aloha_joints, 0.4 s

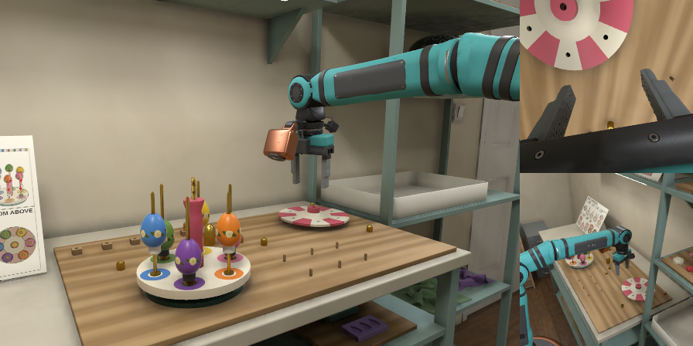R joints -24 3 91 -4 84 -105, 652 244 147, 5 -6 -100, -77 -63 0, 75. Base. Camera -261 583 318, 96 -22 -16, -22 -98 1
[-0.416, 0.061, 1.588, -0.072, 1.470, -1.834, 0.68, 0.000, 0.000, 0.000]

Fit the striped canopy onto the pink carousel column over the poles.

[-0.247, 0.184, 1.490, -0.011, 1.457, -1.877, 0.68, 0.000, 0.000, 0.000]
